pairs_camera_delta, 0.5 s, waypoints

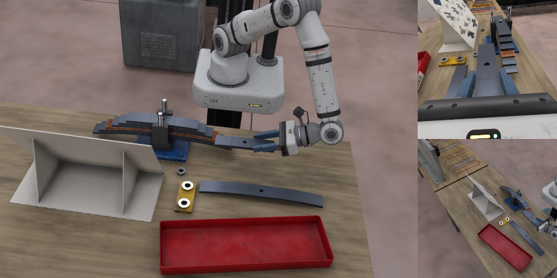R 150 12 1401, -95 16 29, 12 -66 74, 45. Base. Camera 1059, 6 -74 -67

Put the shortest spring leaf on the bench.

position x=+4 y=+71 z=+60 rotation rx=+0.0 ry=-0.5 rz=+0.3 grip=-10 | base forward=+0 left=+0 turn_left=+0.0
